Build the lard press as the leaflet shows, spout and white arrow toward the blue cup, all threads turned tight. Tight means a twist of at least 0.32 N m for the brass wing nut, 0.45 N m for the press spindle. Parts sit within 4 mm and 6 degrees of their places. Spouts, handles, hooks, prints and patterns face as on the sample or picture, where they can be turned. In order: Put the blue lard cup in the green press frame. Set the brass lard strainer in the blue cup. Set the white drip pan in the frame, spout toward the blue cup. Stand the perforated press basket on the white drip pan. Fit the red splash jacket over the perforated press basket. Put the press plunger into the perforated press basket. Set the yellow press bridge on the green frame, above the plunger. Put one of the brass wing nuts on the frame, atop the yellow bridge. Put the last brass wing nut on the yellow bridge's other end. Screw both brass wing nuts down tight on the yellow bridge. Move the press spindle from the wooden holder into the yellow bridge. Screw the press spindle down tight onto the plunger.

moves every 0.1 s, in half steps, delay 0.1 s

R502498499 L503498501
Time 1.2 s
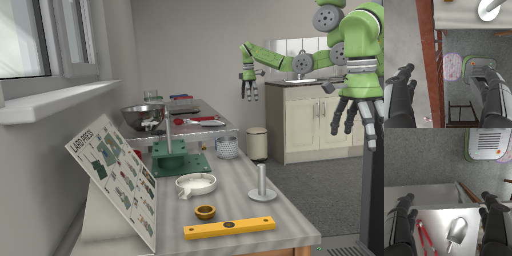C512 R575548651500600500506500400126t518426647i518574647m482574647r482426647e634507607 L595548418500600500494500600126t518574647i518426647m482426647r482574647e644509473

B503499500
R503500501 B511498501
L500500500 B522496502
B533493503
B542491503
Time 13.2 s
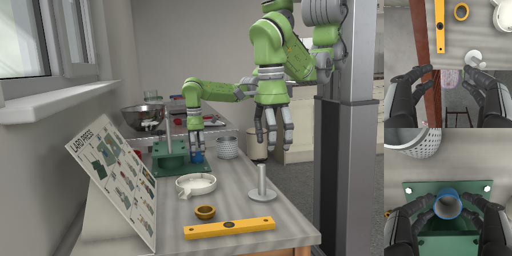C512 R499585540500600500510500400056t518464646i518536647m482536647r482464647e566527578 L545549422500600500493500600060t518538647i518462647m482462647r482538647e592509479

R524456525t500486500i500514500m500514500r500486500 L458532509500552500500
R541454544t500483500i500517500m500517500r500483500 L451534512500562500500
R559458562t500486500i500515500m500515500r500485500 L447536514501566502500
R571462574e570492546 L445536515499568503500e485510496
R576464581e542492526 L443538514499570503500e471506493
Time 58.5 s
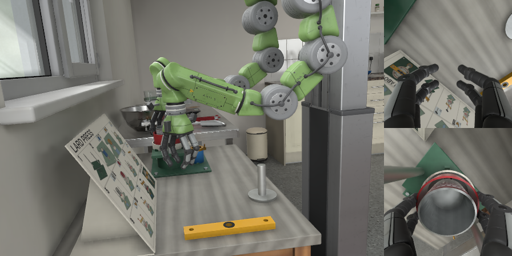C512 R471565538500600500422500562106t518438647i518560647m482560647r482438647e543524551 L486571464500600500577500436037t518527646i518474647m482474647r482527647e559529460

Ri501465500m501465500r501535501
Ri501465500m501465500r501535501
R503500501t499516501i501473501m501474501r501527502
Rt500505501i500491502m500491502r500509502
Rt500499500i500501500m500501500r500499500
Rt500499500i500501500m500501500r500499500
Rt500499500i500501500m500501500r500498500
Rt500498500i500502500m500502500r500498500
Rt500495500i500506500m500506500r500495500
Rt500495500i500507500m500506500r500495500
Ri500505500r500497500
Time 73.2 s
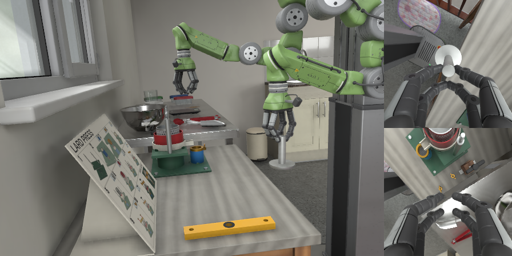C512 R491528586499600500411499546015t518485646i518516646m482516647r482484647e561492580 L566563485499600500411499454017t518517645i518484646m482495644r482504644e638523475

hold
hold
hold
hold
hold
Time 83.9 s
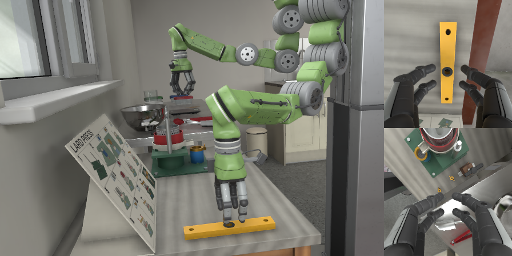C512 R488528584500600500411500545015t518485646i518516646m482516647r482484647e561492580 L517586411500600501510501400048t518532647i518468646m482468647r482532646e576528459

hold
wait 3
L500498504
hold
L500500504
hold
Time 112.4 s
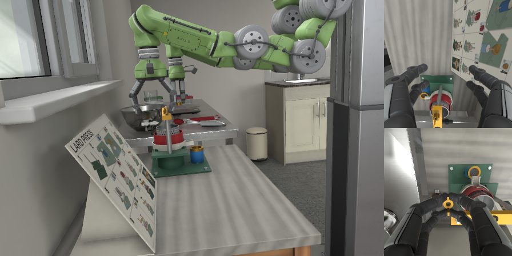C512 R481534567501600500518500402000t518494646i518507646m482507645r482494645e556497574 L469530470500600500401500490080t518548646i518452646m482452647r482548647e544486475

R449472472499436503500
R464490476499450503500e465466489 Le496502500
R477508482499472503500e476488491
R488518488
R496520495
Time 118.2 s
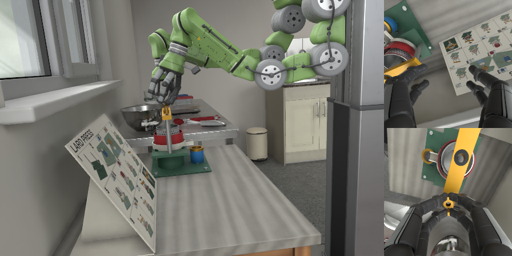C512 R469535560500600500404500472000t518494645i518507646m482507645r482494645e542496570 L473524492458590496479486403080t518548646i518452646m482452647r482548647e561511485

R500502500500616500500 L510516537523456514500
R500504500500612500500t500524485i500466477m500467478r500532478 L507528525517470508500
R502504499500594500500t500509496i500487494m500488494r500512494 L505532511509484505500
R502504499502572499500t500499500i500500501m500500501r500500501 L502530504
R503504501502540499500t500499500i500501500m500501500r500499500e495506498 L500522500e500520500
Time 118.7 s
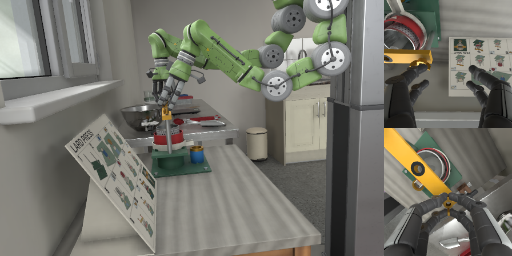C512 R469535560500600500421500561000t518493646i518508646m482508645r482494645e541498570 L475530499450586495510500400080t518548646i518452646m482452647r482548647e567520488

R503502501t500499500i500502500m500501500r500499500 L502514499
R503490501500502500500t500499499i500502499m500501499r500498499
R503470501500498500500t500495500i500506500m500505500r500494500
R503464501501488502500t500488499i500511500m500512500r500486500
R503466503499474503500t500482500i500516501m500517501r500482501
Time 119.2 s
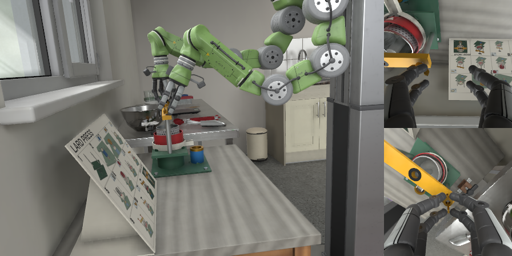C512 R469532560500600500428500569008t518488646i518512646m482512646r482489646e541497569 L475533499450587495509500400080t518548646i518452646m482452647r482548647e567523487

R503472507500458504500t500481501i500519501m500519501r500481501 L503498501
R500476511501444508500t500482501i500520501m500519501r500481501
R498480516503434512500t500483500i500520500m500519500r500481500e513490510
R497482519503428516500t500484500i500518500m500518500r500482500e521492513 Le502496499
R498486520505426517500m500511500
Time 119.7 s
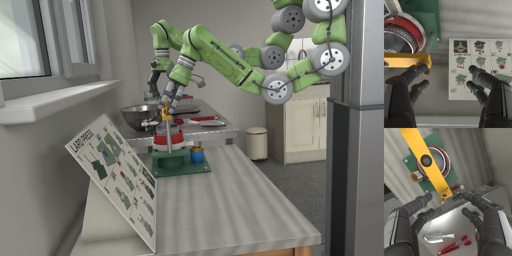C512 R468526563493600500404493529063t518460647i518539647m482539647r482461647e543492571 L475533499450587495509500400080t518548646i518452646m482452647r482548647e568523487

R500490520508426518500
R497490519511428519500
R496492517513428520500
R496496515516428522500
R497496514518430521500
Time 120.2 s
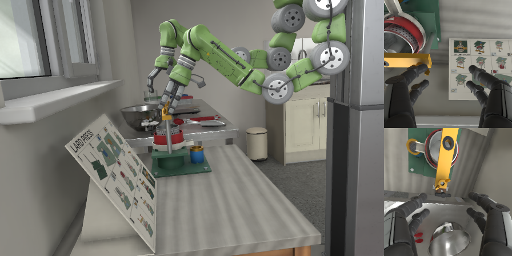C512 R466523568476597498410477462080t518452647i518548647m482547647r482452647e550496574 L475533499450587495509500400080t518548646i518452646m482452647r482548647e568523487

R498498516520430522500
R498498516522430521500
R496502517527432521500
R495502518528432520500
R495506519529434518500
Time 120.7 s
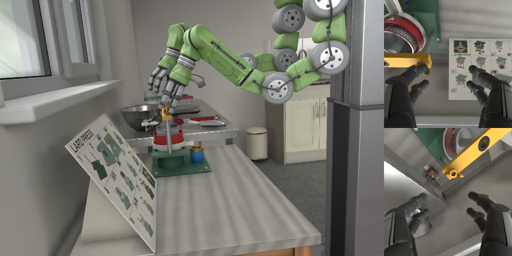C512 R464523572459591497457477413080t518452647i518548647m482547647r482452647e557502576 L475533500450587495509500400080t518548646i518452646m482452647r482548647e568523487

R495508519529438516500
R496510515527448512500
R498512512524458509500
R499520509516472506500
R501528508508486503500
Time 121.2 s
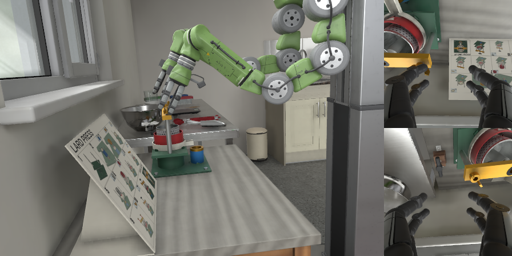C512 R462526576451587496505498400080t518452647i518548647m482547647r482452647e562506578 L475533500450587495509500400080t518548646i518452646m482452647r482548647e568523487

R500528504503494501500
R501524502
R502516499
R504510498
hold
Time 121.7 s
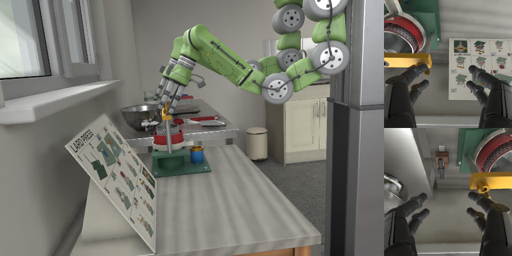C512 R462533577450587495510500400080t518452647i518548647m482547647r482452647e563510579 L475533500450587495509500400080t518548646i518452646m482452647r482548647e568523487

hold
hold
R505498502 L500498496
R512498503 L496500491
R519498498 L489500490
R524498494 L483498490
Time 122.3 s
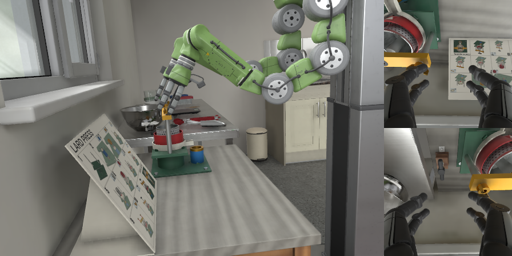C512 R463533577450587495510500400080t518452647i518548647m482547647r482452647e564511579 L474533499450587495509500400080t518548646i518452646m482452647r482548647e567522487

R525498487 L479498496
R525500483 L475498502
R522502475i500502499 L473498507
R519502472i500504499 L473498514
R510500472 L480500519
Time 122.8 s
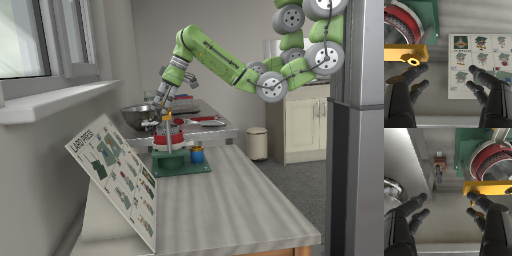C512 R468533574450586495509500400077t518452647i518545647m482547647r482452647e569512578 L468533498450587495509500400078t518548646i518454646m482452647r482548647e562521488

R500500474i500506500 L491500524i500496500
R491498478i500507500 L500502526
R486498482i500508500 L506502524i500494500
R482498488 L513502520
R476498495i500508500 L519500518i500493500
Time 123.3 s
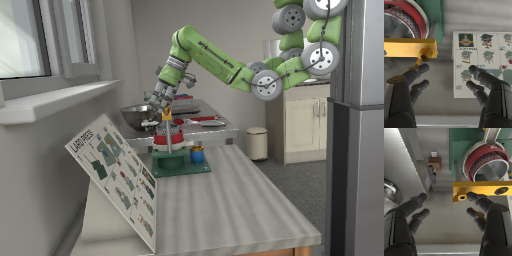C512 R468533568450587495510500400078t518452647i518546647m482547647r482452647e568512575 L465533504450587495509500400077t518548646i518455647m482452647r482548647e560520490

R475498502i500503500 L525500513
R476498510 L529500507
R479498518i500499500 L531500502i500496500
R482498523i500498500 L533500495
R487498525i500496500 L529500487
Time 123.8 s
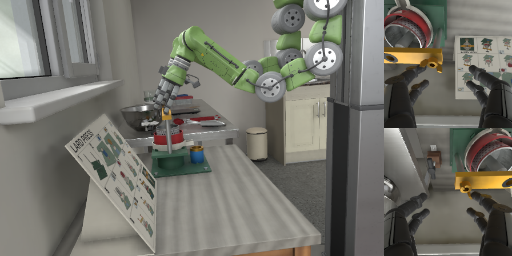C512 R461533569451587495510500400085t518452647i518553646m482547647r482452647e563510576 L471533506450586495510500400083t518548646i518449647m482452647r482548647e564521491

R491498525i500494500 L524498481i500502500
R496498526i500492501 L518498477i500504500
R504500524i500491501 L511498476i500506500
R515500520i500491501 L502498475i500507500
R522500515i500492500 L496498476i500508500
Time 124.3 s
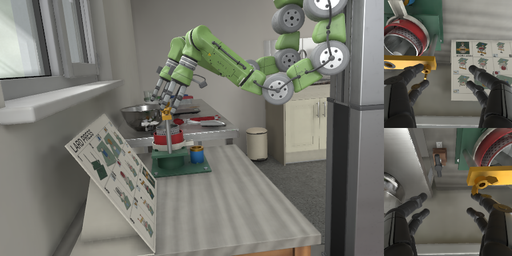C512 R459533576450587495510500400084t518452647i518552646m482547647r482452647e561510578 L476533502450586495509500400086t518548646i518446647m482452647r482548647e569523488

R525500507i500492500 L489498481i500509500
R529500501i500493500 L483498486i500509500
R528500494i500495500 L478498490500500500500i500510500
R528500488 L473498494i500510500
R525502483i500499500 L472500501
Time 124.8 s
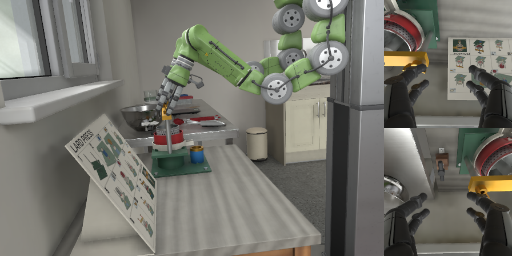C512 R465533577450586495509500400076t518452647i518544646m482547647r482452647e566512579 L473533498450587495509500400080t518548646i518452646m482452647r482548647e566522487

R523502477i500501500 L473500507
R519502472i500504500 L476498515i500499501
R513502470i500506500 L480498519i500496501
R505500472i500507500 L488498523i500494501
R494500476i500508500 L498502525i500492500
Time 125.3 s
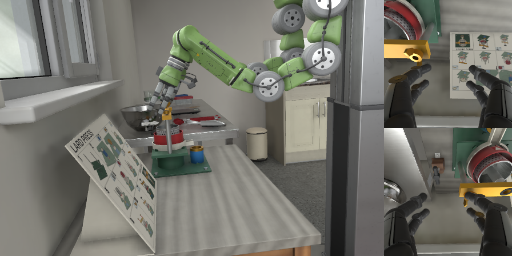C512 R469533572450587495509500400073t518452647i518541646m482547647r482452647e570513577 L466533500450587495509500400073t518548646i518459647m482452647r482548647e560520489

R485498480i500509500 L506502524i500491500
R480498485i500510500 L511502521i500491500
R478498494i500511500 L518502516i500490500
R477498503i500508500 L523500512i500491499
R483498507i500504500 L521500508
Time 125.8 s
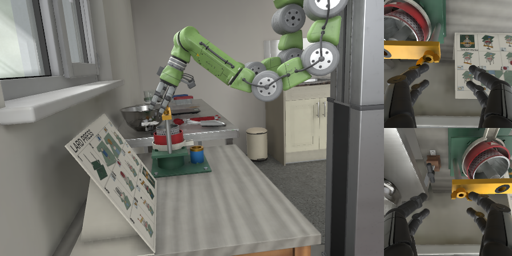C512 R465533567450587495510500400081t518452647i518549647m482547647r482452647e566512575 L467533505450587495509500400078t518548646i518454647m482452647r482548647e561520491

R488496507i500501500 L517500504
Ri500499500
Ri500497500 L506498499i500499500
Ri500496501
Ri500494501 Li500502500
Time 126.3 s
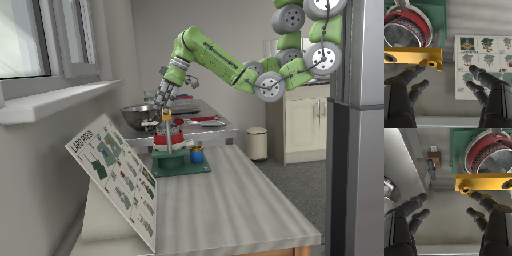C512 R463533569450587495510500400086t518452647i518554646m482547647r482452647e564511575 L470533506450587495509500400085t518548646i518447646m482452647r482548647e563521491

R500498500i500494501 Li500503500
R497498503i500493500 L509498501i500504500
R492500506i500493500 L515498500i500504500
R488500514i500493500 L523500497i500504500
R487498521i500493500 L527500493i500504500
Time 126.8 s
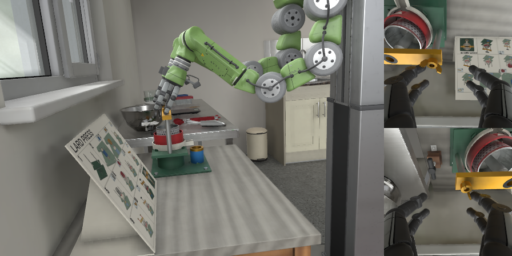C512 R461533569450587495510500400083t518452647i518551647m482547647r482452647e563511576 L471533506450587495510500400083t518548646i518449646m482452647r482548647e564521491

R490498526i500493500 L527500486
R492498527 L520498481i500505501
R500498526i500492500 L514498477
R509500522 L507498475i500506501
R520500515 L500498474i500507500
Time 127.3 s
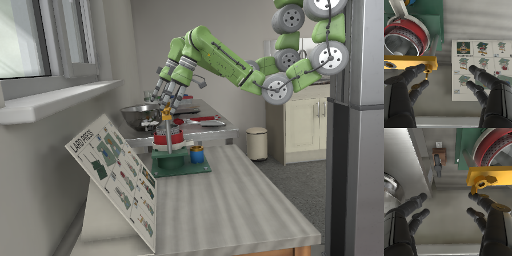C512 R459533575450587495510500400080t518452647i518548646m482547647r482452647e561510578 L476533503450587495509500400083t518548646i518449647m482452647r482548647e568523488

R524498509 L492498477i500508500
R528498503i500496500 L486498482
R528500499i500498500 L479498487i500507500
R528502490 L475498493i500507500
R526502484i500501500 L474500500i500505500
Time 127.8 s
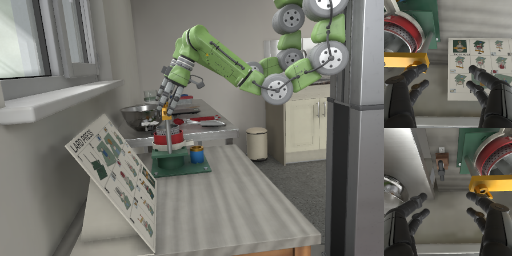C512 R464533577450586495509500400076t518452647i518544646m482547647r482452647e565512579 L473533498451587495509500400079t518548646i518453647m482452647r482548647e566523487

R525502478 L474500505
R522502475i500504501 L473498509i500500501
R514502472 L478498516i500497500
R507500471i500506501 L485500522i500495500
R497500473i500507500 L493500525i500493500
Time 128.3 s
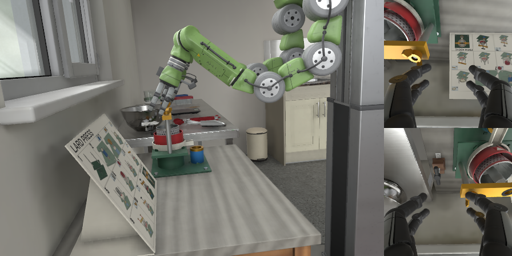C512 R469533573450586495509500400075t518452647i518543647m482547647r482452647e570514577 L466533499451587495509500400073t518548646i518459647m482452647r482548647e561521488

R490500476i500509500 L500500524i500492500
R481498482i500510499 L508500523i500491500
R478498490i500510499 L515502520i500490500
R476498500i500508499 L520502515i500490500
R475498507i500504499 L526502510
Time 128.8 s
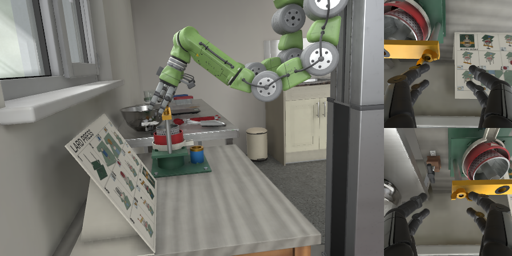C512 R466534567451587495510500400081t518452647i518549647m482547647r482452647e566513575 L466533505450587495509500400077t518548646i518455647m482452647r482548647e560520491

R476498515 L531500506i500493499
R480496519i500499500 L532500499
R484498524i500496501 L531498491i500498499
R488498527i500494501 L529498486i500501500
R494498527i500492501 L522498480i500504500
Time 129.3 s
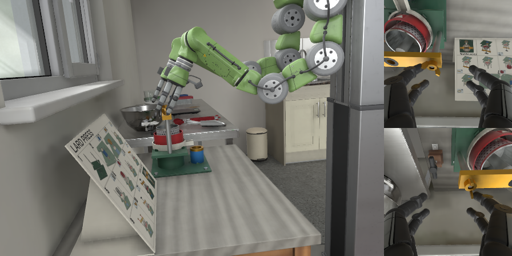C512 R460534571451587495510500400088t518452647i518555646m482547647r482452647e561511576 L473534506450587495509500400087t518548646i518445646m482452647r482548647e566523490

R502500525i500491501 L516498476i500506500
R509500522i500490501 L509498475i500507500
R519498518i500490501 L500498476i500508500
R524498511i500491501 L493498479i500509501
R526498504i500491500 L488498481i500510501
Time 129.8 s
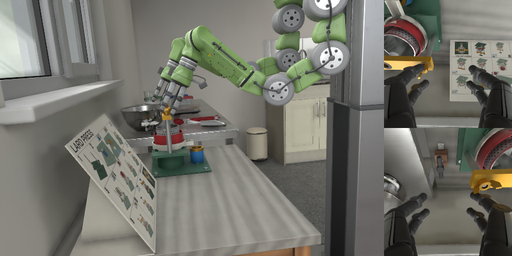C512 R460534577450587495509500400083t518452647i518551647m482547647r482452647e562511579 L476534500450587495509500400086t518548646i518446646m482452647r482548647e568524487

R527500497 L481498486i500510501
R528502490 L476498491i500510500
R528502484i500498500 L473500498i500508500
R525502478i500501500 L473500503
R521502473i500503500 L473498509
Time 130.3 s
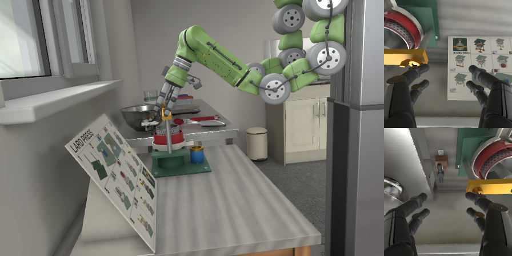C512 R467533576450586495509500400074t518452647i518542647m482547647r482452647e567513578 L471534498451587495509500400076t518548646i518457646m482452647r482548647e564522487

R516502471i500505500 L476498515i500498501
R507500471i500506500 L485500520i500496501
R497500473i500508500 L491500524i500494501
R489500479i500509500 L500500524i500493500
R482498484i500510500 L506502524i500492500
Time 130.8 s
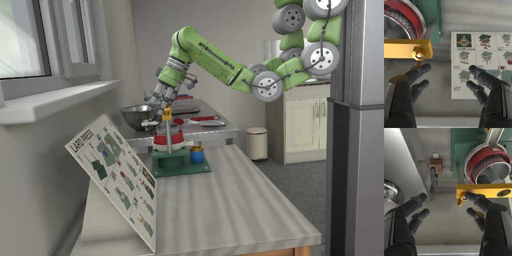C512 R469534570450587495510500400073t518452647i518541647m482547647r482452647e569514576 L465533502450587495509500400073t518548646i518459647m482452647r482548647e560520489

R477496492i500510500 L515502520i500491499
R476498500i500510500 L520502515i500490499
R482498503 L519502509i500490499
R489498505 L516500506
R495498504i500500499
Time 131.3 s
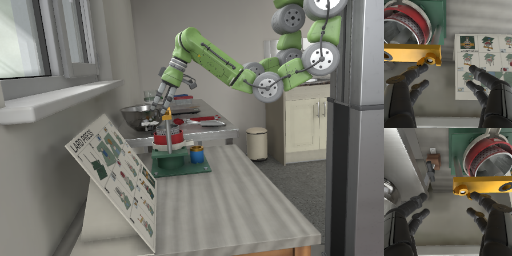C512 R464534568451587495510500400085t518452647i518553647m482547647r482452647e564513575 L468534506450587495509500400080t518548646i518452647m482452647r482548647e562521491

Ri500497500
Ri500496500
Ri500494501 Li500499500
Ri500493501 Li500501500
Ri500492501 Li500502500
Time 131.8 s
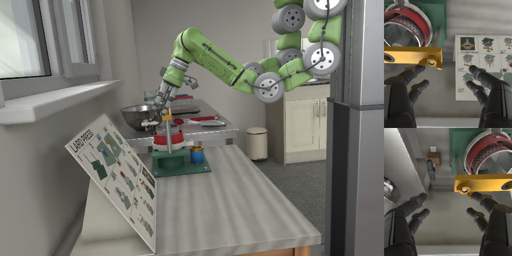C512 R463534568450587495510500400086t518452647i518554646m482547647r482452647e564512575 L469534506450587495509500400085t518548646i518447646m482452647r482548647e562521491

Ri500492500 Li500503500
Ri500492500 Li500503500
Ri500491500 Li500504501
Li500504501
Ri500491500 Li500505501
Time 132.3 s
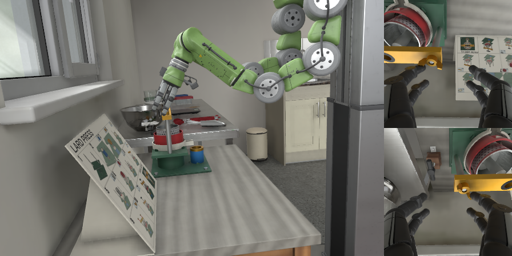C512 R463534568450587495510500400083t518452647i518551646m482547647r482452647e564512575 L469534506450587495509500400083t518548646i518449646m482452647r482548647e562521491

hold
Ri500491500 Li500505500
hold
hold
hold
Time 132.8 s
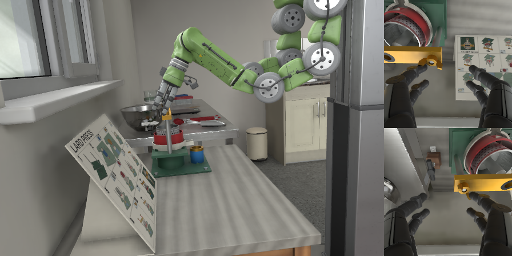C512 R463534568450587495510500400081t518452647i518549646m482547647r482452647e564512575 L469534506450587495509500400080t518548646i518452647m482452647r482548647e562521491

hold
R502490504 L504486500
R502480504 L504472500502498499500
R503470501504496498500 L503466503506490499500
R504468498506492498500t500502500i500496501m500498500r500502500 L502468506514478496500t500498500i500503500m500502500r500498500
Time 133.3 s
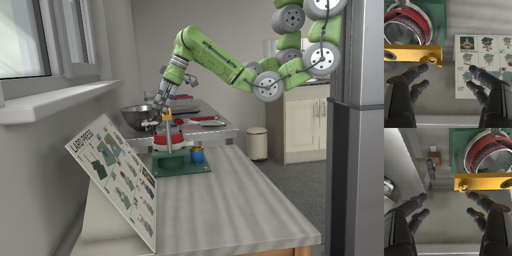C512 R463532568450587495510500400079t518452647i518547646m482547647r482452647e563512575 L469531506450587495510500401078t518548646i518454647m482452647r482548647e561520491

R506472493508486494500t500508500i500503501m500493500r500508500 L503472507519466489500t500492500i500508500m500508500r500492500
R509478490512480488500t500511500i500505500m500489500r500512500 L504478509522458484500t500489500i500512500m500512500r500488500
R510484487514476481500t500510500m500489500r500512500 L506486513524452479500t500489500i500512500m500512500r500488500
R509490485514472477500t500511500m500488500r500512500 L506490513524446474500t500489500i500512500m500512500r500488500
R507494486514468472500t500512500m500488500r500512500 L506494513522442471500t500489500i500512500m500512500r500488500
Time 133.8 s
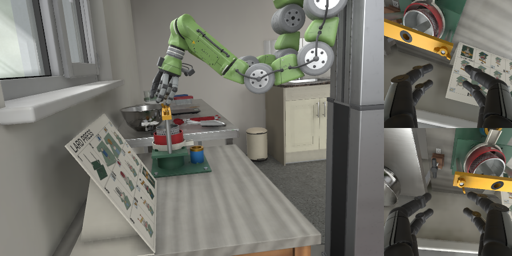C512 R464526567459591496524507403068t518462647i518546647m482538647r482462647e559504574 L470525509462592496541513410057t518538646i518465647m482462647r482538647e554513493

R508496488515464470500t500512500m500487500r500512500 L505496511520442472500t500488500i500511500m500512500r500488500
R508498488513464468500t500503499i500493500m500494499r500505499 L505500511516442471500t500490500i500505500m500507500r500493500
R510500487511464469500t500514495i500473496m500479493r500521493 L507502510514442472500t500495500i500504500m500506500r500494500
R510504489508466473500t500505500i500496500m500496500r500504500 L507506512509444476500t500498500i500505499m500505499r500495499
R510508489505470476500t500503501i500497500m500499501r500501501 L510512513507450480500t500491497i500516495m500515495r500485495
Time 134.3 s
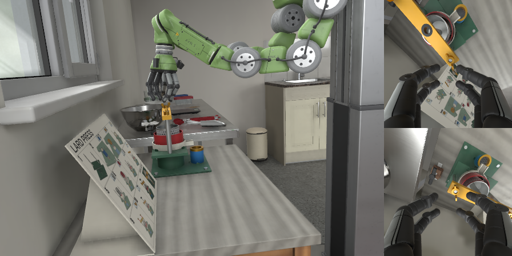C512 R466526563486599499555507417047t518476646i518539646m482522646r482478645e549489572 L471526512489599499584509447029t518522646i518477647m482476647r482524647e545499495

R510512489504474483500i500500502 L512518512503460488500t500498499i500504499m500504499r500496499
R510516489502476488500i500489501e484496494 L510522509501468493500t500501501i500497501m500498501r500502501
R509522492500486496500i500488500 L506526504501482497500
R507524495t500501500i500491500m500499500r500501500 L503528501t500500501i500500501m500500501r500500501
R504524498500500500500t500513496i500485495m500482494r500518494 L504526500t500495500i500504500m500504500r500496500
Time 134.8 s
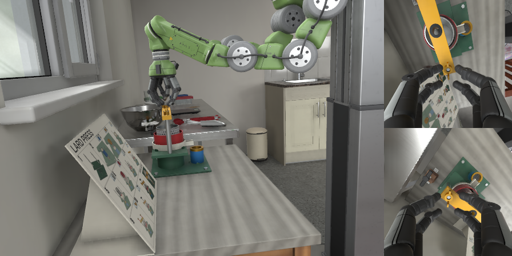C512 R469530561500600500573500431033t518479646i518528647m482520647r482479646e544484570 L473531515500600500598500479024t518521647i518481646m482481646r482519646e543496495

R503522501t500502500i500498500m500498500r500502500 L504520500
R503516501t500503501i500496501m500497501r500503501 L502512499500500500500t500495500i500504500m500504500r500496500
R503510501t500500502i500499502m500501503r500499503 L502506499t500495500i500504500m500504500r500496500
R503506501t500503501m500497501 Lt500495500i500504500m500504500r500496500
R504504500t500505500i500495500m500495500r500504500 Lt500495500i500504500m500504500r500496500
